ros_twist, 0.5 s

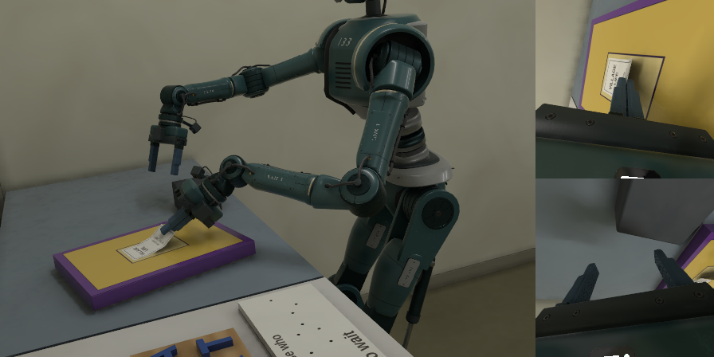R 617 -129 939, 27 27 -93, -69 72 1, 85. L 599 230 889, 83 3 -56, -53 -29 -80, 0. Base. Camera 483 1564 1385, -9 -95 -29, -99 12 -9

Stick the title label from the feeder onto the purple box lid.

right_twist: {linear: {x: 0.000, y: 0.000, z: 0.000}, angular: {x: 0.00, y: 0.00, z: 0.00}}
right_gripper: {position: 0.085}
left_twist: {linear: {x: -0.002, y: -0.002, z: -0.012}, angular: {x: 0.00, y: 0.01, z: 0.00}}
left_gripper: {position: 0.000}
cmd_vel: {linear: {x: 0.000, y: 0.000}, angular: {z: 0.000}}
